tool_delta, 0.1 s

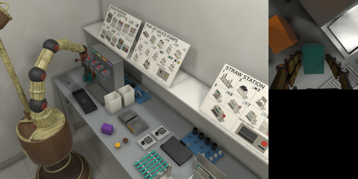R -474 1339 1776, 1 100 -1, -1 -1 -100, 71. Base. Camera 1398, -1 65 76, 100 2 0

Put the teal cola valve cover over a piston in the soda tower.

R500500499500500500477 B500500500
